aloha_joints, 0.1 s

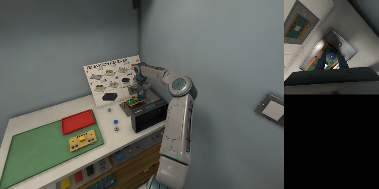R joints 53 62 64 69 -54 79 -131, 643 -247 904, 0 0 -100, -68 -73 0, 34. Torso joints 460. Base. Camera -1 107 1485, 69 -39 -61, -49 -87 0
[0.924, 1.082, 1.121, 1.211, -0.949, 1.378, -2.284, 0.31, 0.460, 0.000, 0.000, 0.000]

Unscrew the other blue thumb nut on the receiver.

[0.893, 1.035, 1.022, 1.205, -0.857, 1.335, -1.784, 0.31, 0.460, 0.000, 0.000, 0.000]
